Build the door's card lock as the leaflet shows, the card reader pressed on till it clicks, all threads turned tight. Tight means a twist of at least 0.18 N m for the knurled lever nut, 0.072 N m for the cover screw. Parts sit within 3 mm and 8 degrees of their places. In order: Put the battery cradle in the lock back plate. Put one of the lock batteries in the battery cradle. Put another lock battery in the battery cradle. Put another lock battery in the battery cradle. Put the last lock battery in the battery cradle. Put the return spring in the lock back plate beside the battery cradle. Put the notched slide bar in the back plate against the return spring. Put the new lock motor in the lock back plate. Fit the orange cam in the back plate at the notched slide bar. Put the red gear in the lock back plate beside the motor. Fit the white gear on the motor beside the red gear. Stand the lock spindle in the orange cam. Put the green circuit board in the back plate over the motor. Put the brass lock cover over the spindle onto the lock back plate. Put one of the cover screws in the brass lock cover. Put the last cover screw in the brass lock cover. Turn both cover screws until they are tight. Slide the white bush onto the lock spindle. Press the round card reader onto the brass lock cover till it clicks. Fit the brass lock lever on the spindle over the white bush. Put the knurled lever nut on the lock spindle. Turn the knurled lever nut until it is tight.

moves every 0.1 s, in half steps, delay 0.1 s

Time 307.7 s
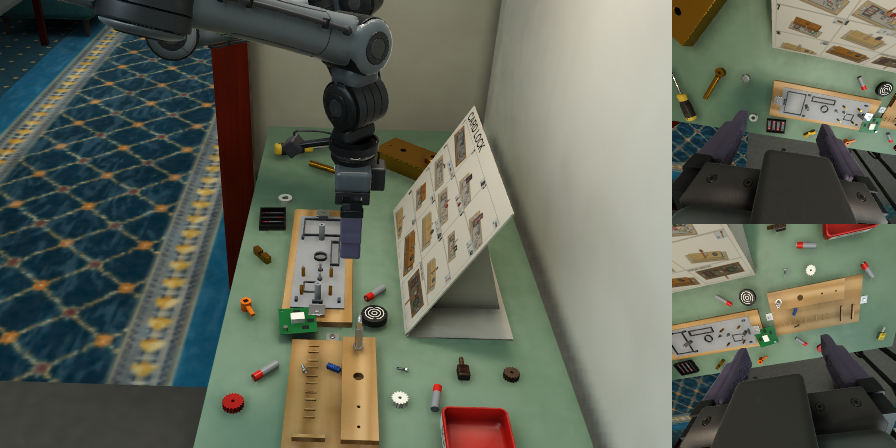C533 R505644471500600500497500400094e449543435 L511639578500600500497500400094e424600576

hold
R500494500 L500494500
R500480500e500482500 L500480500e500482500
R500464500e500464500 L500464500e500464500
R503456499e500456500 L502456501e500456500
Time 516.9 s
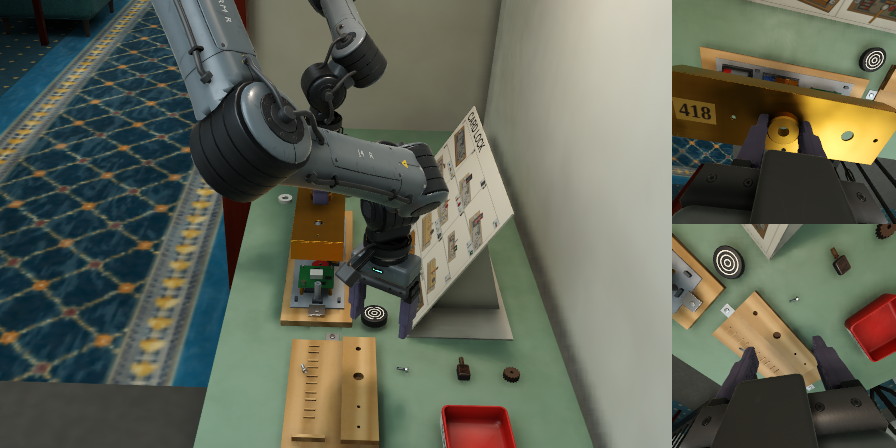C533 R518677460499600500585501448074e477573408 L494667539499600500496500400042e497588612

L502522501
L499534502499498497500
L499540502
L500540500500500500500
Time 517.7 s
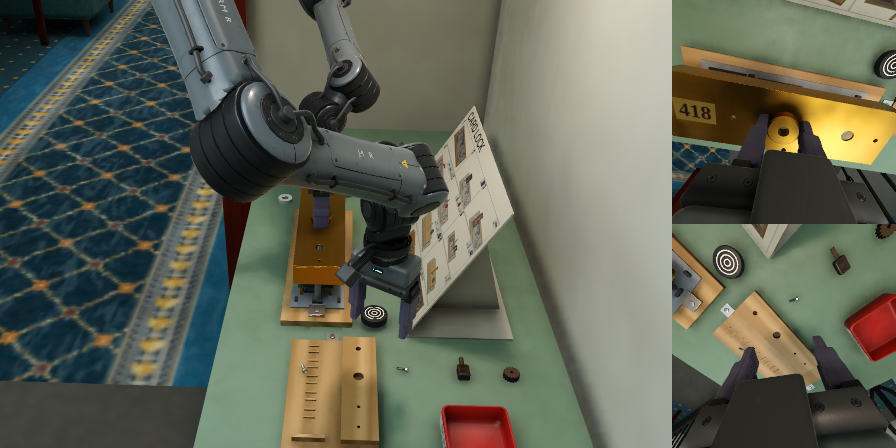C533 R518677460499600500585500448074e477573408 L494681540501600500498500400042e493590613

hold
hold
hold
L502498501
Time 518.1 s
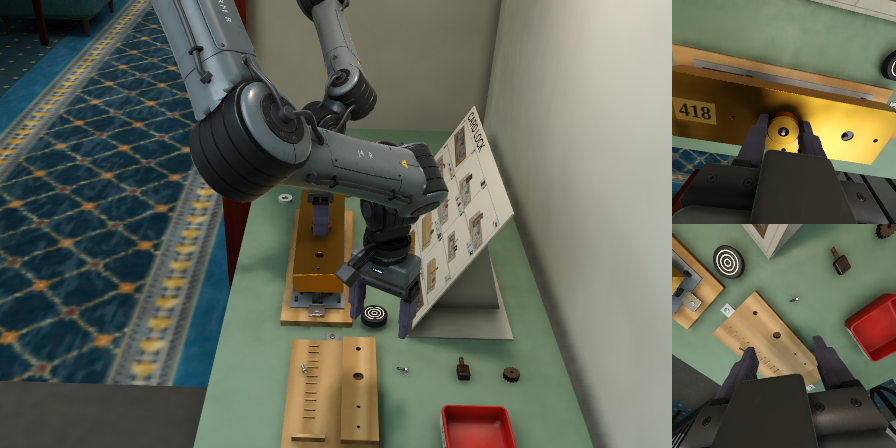C533 R518677460499600500585501448074e477573408 L494684540501600500498500400042e492591612

L502500501
L502504501500502500500
L500506500
L500508500
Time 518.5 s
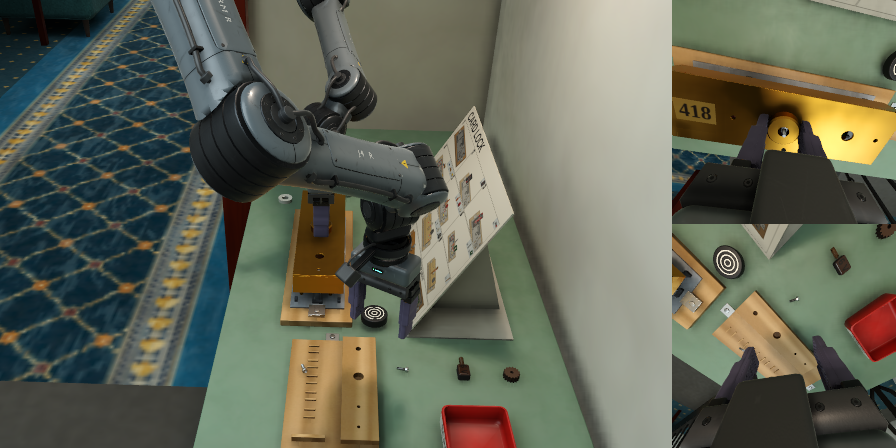C533 R518677460499600500585501448074e477573408 L494685540501600500497500400042e492591612

L500508500
L500508500
L500508500
L500508500e506498496
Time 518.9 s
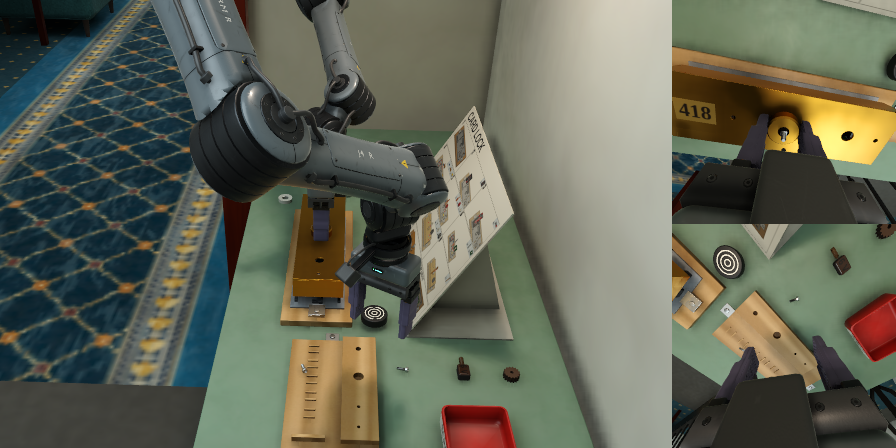C533 R518677460499600500585501448074e477573408 L494688540501600500497500400042e492591612

L500508500
L501506498
L500508500
L500508500
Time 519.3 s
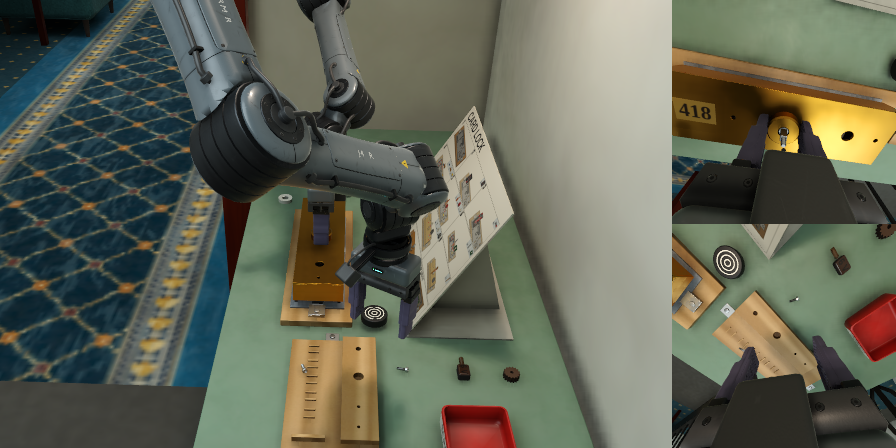C533 R518677460499600500585500448074e477573408 L494690540501600500497500400042e493591611

L500508500
L500506500
L500504500
hold
